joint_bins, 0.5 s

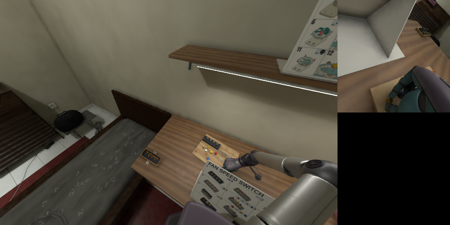R joints 27 74 24 80 3 55 -136, 488 -6 26, 0 0 -100, -49 87 0, 1, tips 15 34 124, 16 58 126, 7 44 71, -10 40 63, -21 40 57. Torso joints 805. Base. Camera 14 196 896, 62 38 -69, 52 -85 0

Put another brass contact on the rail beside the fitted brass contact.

117 114 135 116 135 144 149 0 128 128 128 128 128 128 128 128 127 128 129 127 128 128 127 128 128 128 128
